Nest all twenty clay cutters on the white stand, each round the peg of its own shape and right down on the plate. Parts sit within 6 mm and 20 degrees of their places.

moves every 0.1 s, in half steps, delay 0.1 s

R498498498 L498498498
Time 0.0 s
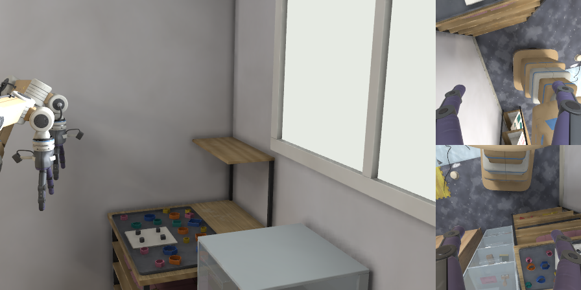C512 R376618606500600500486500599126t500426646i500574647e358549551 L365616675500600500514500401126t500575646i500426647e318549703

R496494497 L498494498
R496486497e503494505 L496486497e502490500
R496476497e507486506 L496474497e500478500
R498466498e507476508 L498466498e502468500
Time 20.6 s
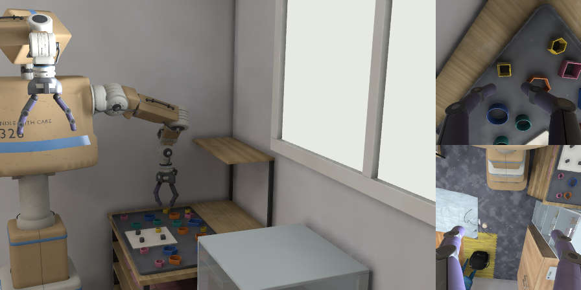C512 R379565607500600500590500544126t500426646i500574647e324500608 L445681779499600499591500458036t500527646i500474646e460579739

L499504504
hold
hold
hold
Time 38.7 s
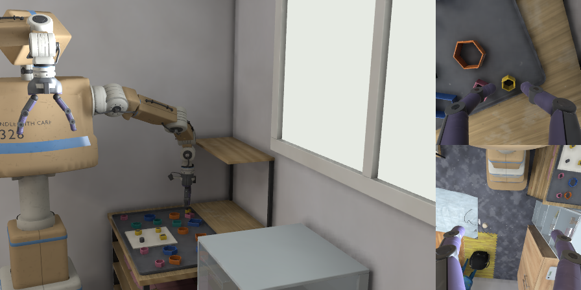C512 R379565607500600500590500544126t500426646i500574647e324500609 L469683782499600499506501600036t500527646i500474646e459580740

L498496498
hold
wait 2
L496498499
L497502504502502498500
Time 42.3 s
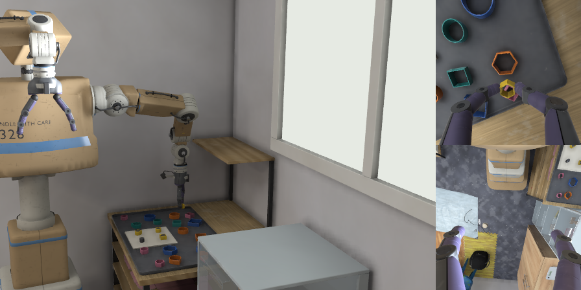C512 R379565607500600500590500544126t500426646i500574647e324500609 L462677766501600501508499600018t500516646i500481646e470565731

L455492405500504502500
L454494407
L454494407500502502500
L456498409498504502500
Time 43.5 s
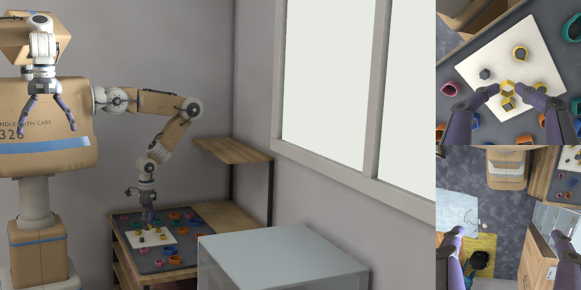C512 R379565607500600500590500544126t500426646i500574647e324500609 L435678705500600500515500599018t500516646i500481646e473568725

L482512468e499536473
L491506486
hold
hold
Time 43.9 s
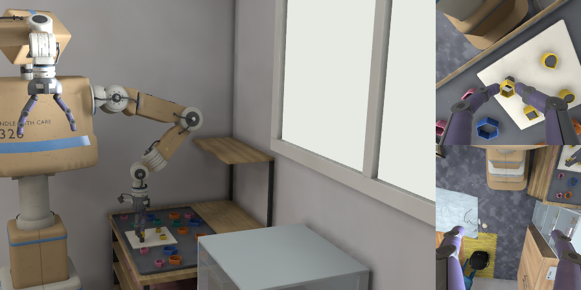C512 R379565607500600500590500544126t500426646i500574647e324500609 L431680696500600500516500599018t500516646i500481646e473576720

hold
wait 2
L498498502
L497498504
hold
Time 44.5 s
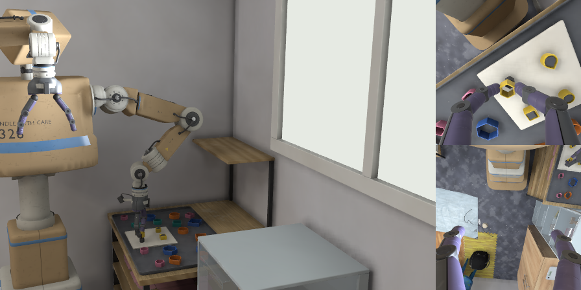C512 R379565607500600500590500544126t500426646i500574647e324500609 L431680696500600500516500599018t500516646i500481646e473576720

L498498502
hold
hold
L498500502
L499502504
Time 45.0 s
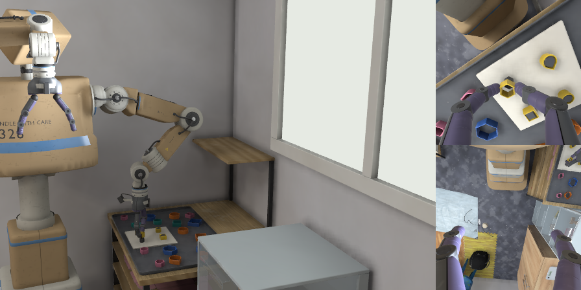C512 R379565607500600500590500544126t500426646i500574647e324500609 L431681696500600500516500599018t500516646i500481646e473576720

L499504504
L499506504
L498508502
L498508502
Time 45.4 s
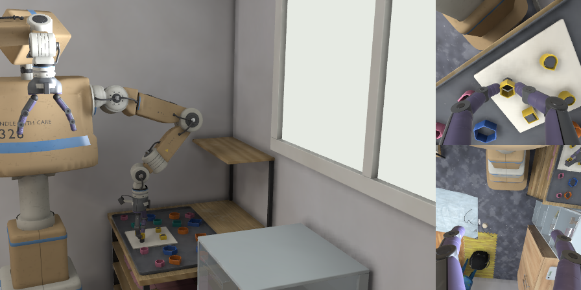C512 R379565607500600500590500544126t500426646i500574647e324500609 L431682697500600500516500599018t500516646i500481646e473576720

L498508502
L498508502
L498508500
L498508500
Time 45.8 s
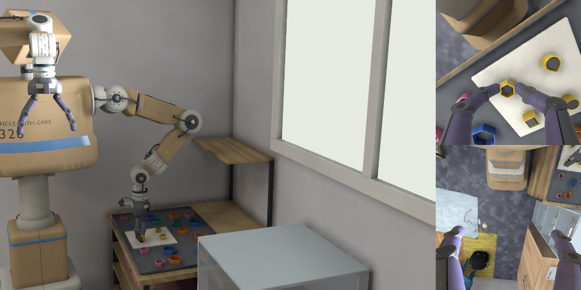C512 R379565607500600500590500544126t500426646i500574647e324500609 L431685697500600500516500599018t500516646i500481646e472578720

L498506502
hold
hold
Lt500494498i500510497
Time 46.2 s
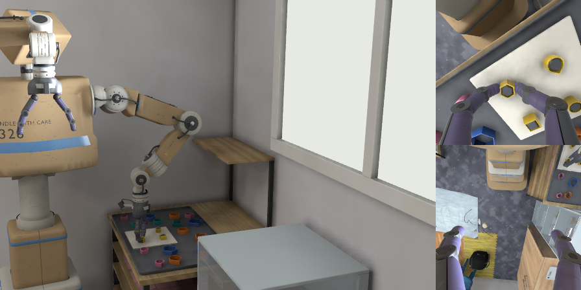C512 R379565607500600500590500544126t500426646i500574647e324500609 L431686697500600500516500599018t500516646i500481646e472579720

Lt500498499i500503499
Lt500501500i500499500
Lt500503500i500497500
L498496500t500505500i500495500
L498492500t500516500i500486500
L498480500t500513500i500489500
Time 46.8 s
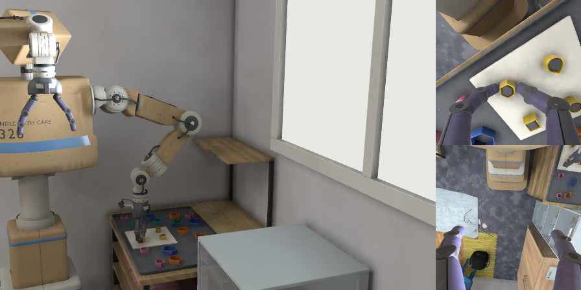C512 R379565607500600500590500544126t500426646i500574647e324500609 L431686697500600500516500599024t500520646i500479646e472579719

L498466498
L502460488i500498500
L510464471
L524470442
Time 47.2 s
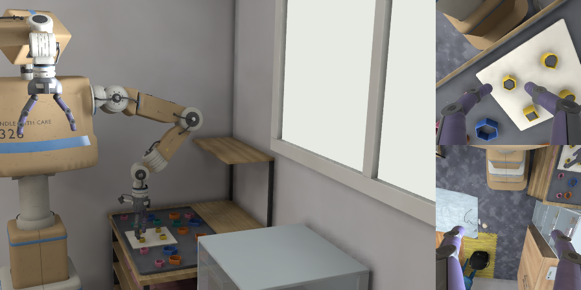C512 R379565607500600500590500544126t500426646i500574647e324500609 L431680695500600500516500599048t500532646i500468646e473575720

L538480418500498500500
L546486409
L546492406502498498500
L544498405502498498500
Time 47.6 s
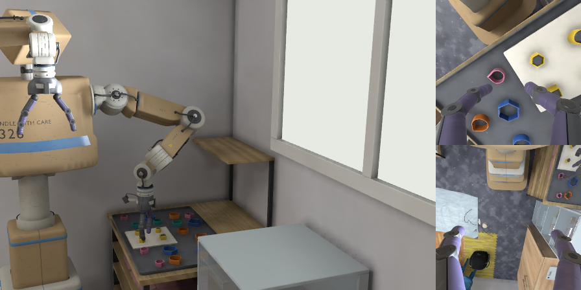C512 R379565607500600500590500544126t500426646i500574647e324500609 L439676679500600499515501599048t500533646i500468646e476577712

L543506405
L539512412500498500500
L535518421e496518442
L524522444
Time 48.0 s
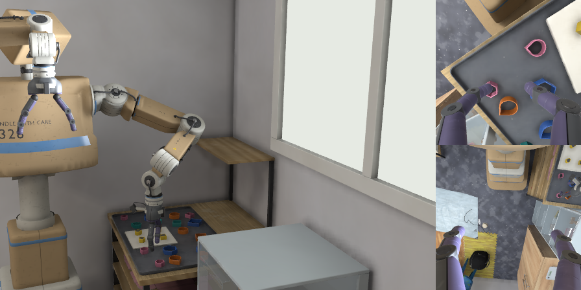C512 R379565607500600500590500544126t500426646i500574647e324500609 L449677659499600500514500599048t500533646i500468646e476583699

L513524466500500498500
L505516485
hold
hold
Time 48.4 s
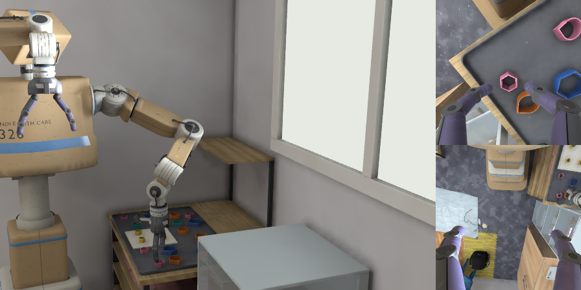C512 R379565607500600500590500544126t500426646i500574647e324500609 L453682650500600500513500599048t500533646i500468646e475586692

hold
L500510502t500496500i500505500
L500522502498498500500
L498524502t500496500i500505500
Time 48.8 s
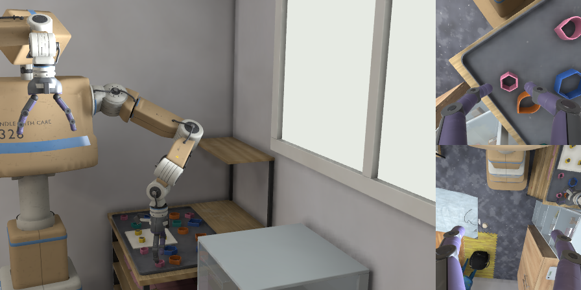C512 R379565607500600500590500544126t500426646i500574647e324500609 L453684650500600500513500599047t500532646i500469647e474586692

L498516502t500496500i500505500
Lt500496500i500505500
L498500502t500496500i500505500
Lt500496500i500505500
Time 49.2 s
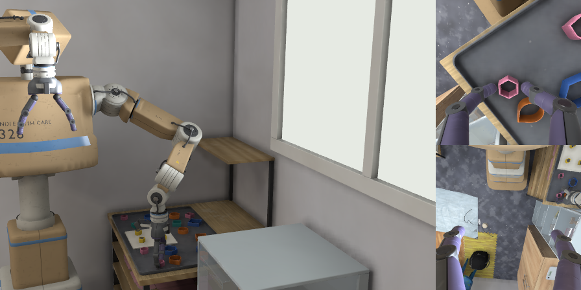C512 R379565607500600500590500544126t500426646i500574647e324500609 L453688651500600500513500599035t500526646i500475646e473588692

Lt500496500i500505500
Lt500496500i500505500
L498492502t500499500i500502500
L498478502t500496499i500506498
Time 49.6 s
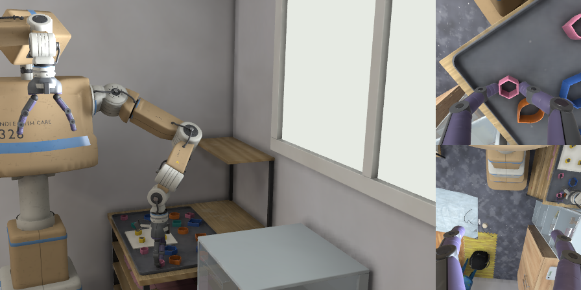C512 R379565607500600500590500544126t500426646i500574647e324500609 L453688651500600499513501599027t500523646i500479647e473588692

L498462502500502498500t500493498i500511496
L491452512500508498500t500492497i500513495
L483450531500520500500t500491497i500514495
L471462559502538500500t500491497i500513496
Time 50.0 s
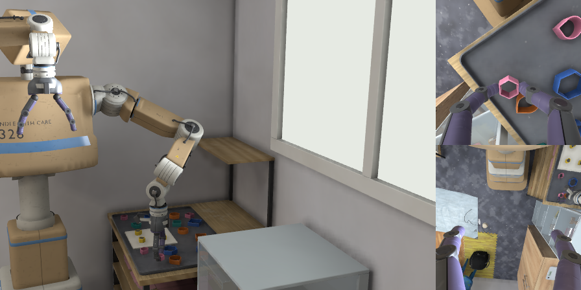C512 R379565607500600500590500544126t500426646i500574647e324500609 L453681652501600499515501599025t500522646i500480646e475585693

L458476583502556500500
L454486594500564500500
L453490596500564500500
L452496594502562502500
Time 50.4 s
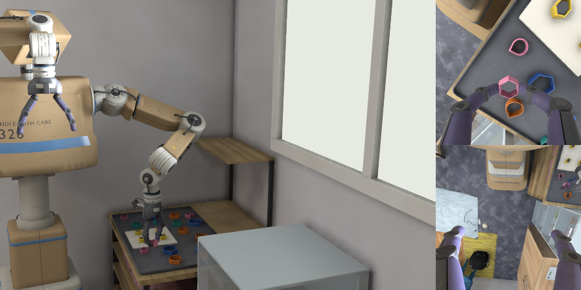C512 R379565607500600500590500544126t500426646i500574647e324500609 L445676668501600499551500586025t500522646i500481646e476580704

L452504592502562502500
L455510587500560500500
L459512577498554500500
L471516559498540500500
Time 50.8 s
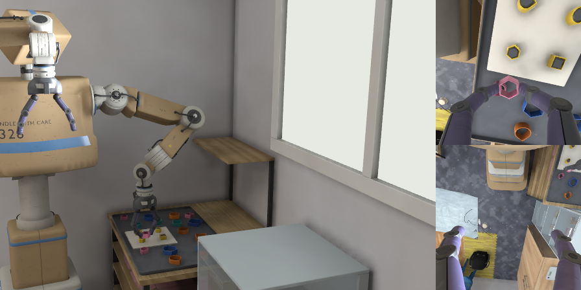C512 R379565607500600500590500544126t500426646i500574647e324500609 L435677687500600500584500555025t500522646i500481646e475576716

L484518536500524500500
L492510517500512502500
L495502505
hold
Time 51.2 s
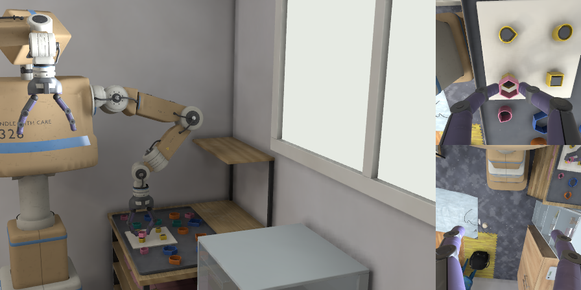C512 R379565607500600500590500544126t500426646i500574647e324500609 L432680696500600500593500536025t500522646i500481646e473575720

hold
hold
L496500499
L496504499
L498508502
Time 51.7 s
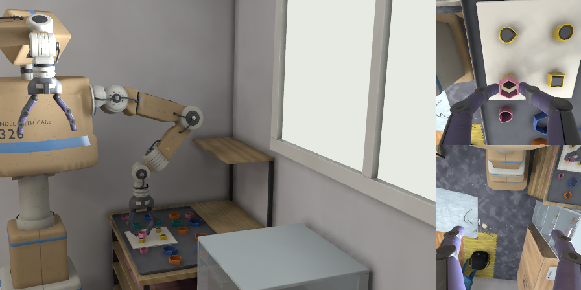C512 R379565607500600500590500544126t500426646i500574647e324500609 L431681696499600500593501536025t500522646i500481646e473575720

L498508502500500498500
L498508502
L498508502
L498508502
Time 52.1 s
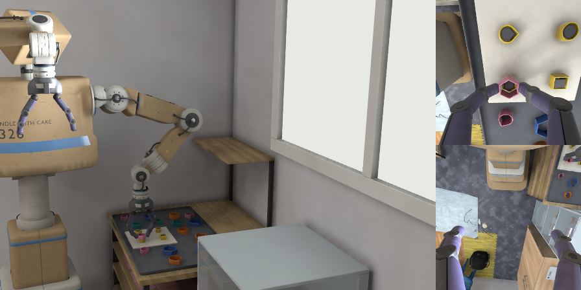C512 R379565607500600500590500544126t500426646i500574647e324500609 L431683696500600500593500536025t500522646i500481646e473577720

L498506502
L498506500
L498506500
L498504500
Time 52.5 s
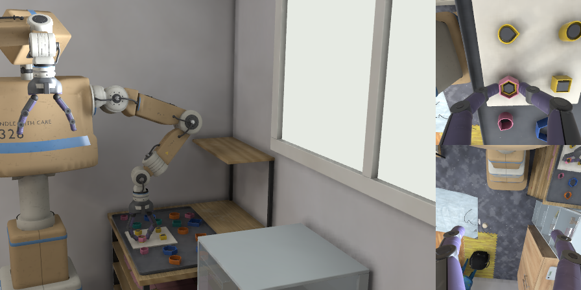C512 R379565607500600500590500544126t500426646i500574647e324500609 L431685696500600500593500536025t500522646i500481646e472579720

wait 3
Lt500495499i500507498
Lt500499500i500501500
L498498502500498500500t500502500i500498500
Lt500504500i500496500
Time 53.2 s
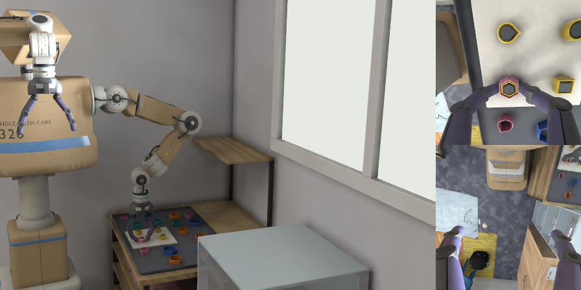C512 R379565607500600500590500544126t500426646i500574647e324500609 L431686696500600500593500536026t500522646i500480647e472579719

L498496502t500510500i500489500
L498492502t500510500i500489500
L498478502t500506500i500492500
L499466494500506500500
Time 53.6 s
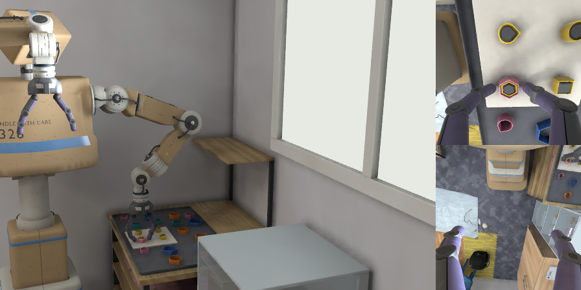C512 R379565607500600500590500544126t500426646i500574647e324500609 L431686696500600500593500537043t500531646i500472647e472579720

L507464457500528500500
L516470422500550500500t500499500
L523494411500558498500e510530433
L521520421502550498500
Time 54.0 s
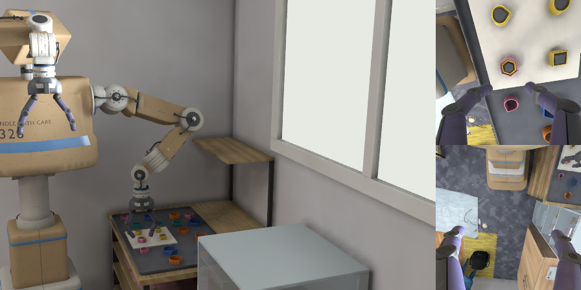C512 R379565607500600500590500544126t500426646i500574647e324500609 L433679687499600499598501518048t500533646i500468647e474578715

L510520451502532498500
L501506486
L498498500
hold
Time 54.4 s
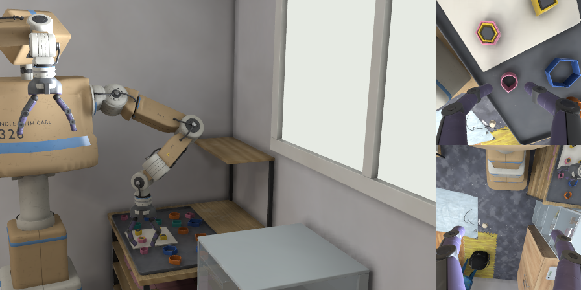C512 R379565607500600500590500544126t500426646i500574647e324500609 L436682676500600500600500493048t500532646i500468647e474583706

L498500500t500495500i500505500
L498512500
L498522502t500495500i500505500
L498522502t500495500i500505500
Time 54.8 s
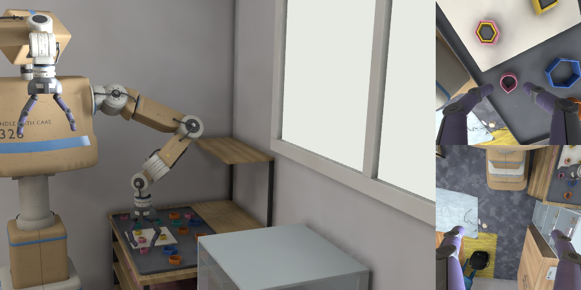C512 R379565607500600500590500544126t500426646i500574647e324500609 L436684676500600500600500493041t500529646i500471647e474584706

L498518502t500495500i500505500
Lt500495500i500505500
Lt500495500i500505500
Lt500495500i500505500
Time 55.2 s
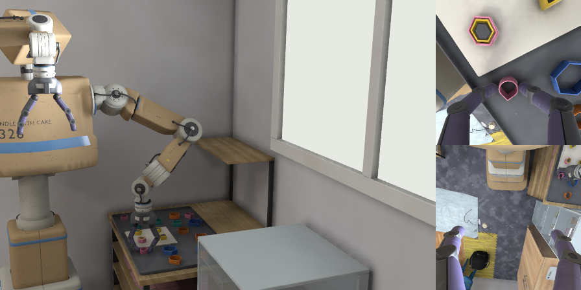C512 R379565607500600500590500544126t500426646i500574647e324500609 L436688676500600500600500493030t500523646i500477647e473586706

Lt500499499i500502499
Lt500496498i500507497
L498496502t500493497i500512496
L498480502t500491497i500513496
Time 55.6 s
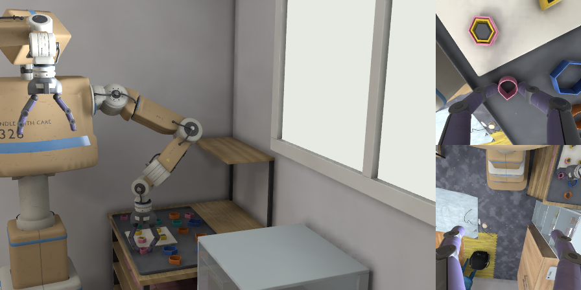C512 R379565607500600500590500544126t500426646i500574647e324500609 L436688676500600500600500493027t500521646i500478647e473586706

L498462502500498500500
L495456505500488500500
L493458515500476500500
L490468529500456500500
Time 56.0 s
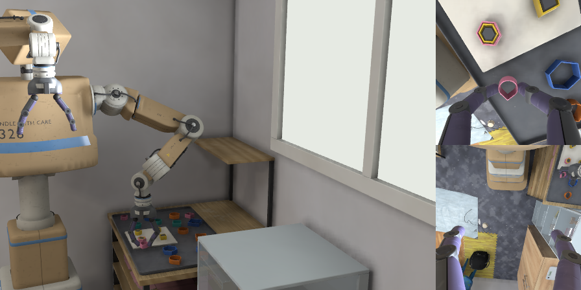C512 R379565607500600500590500544126t500426646i500574647e324500609 L436682677500600500600500497025t500521646i500479646e475583707

L485480542500436500500
L482486547500426500500
L484488546500426500500
L484490546500424500500
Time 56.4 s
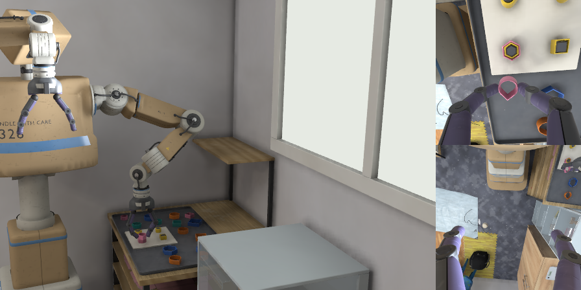C512 R379565607500600500590500544126t500426646i500574647e324500609 L434677685500600500592500539025t500521646i500479646e475578713

L482492545500426500500
L482494547500424500500
L484496546498426500500
L484498546498426500500
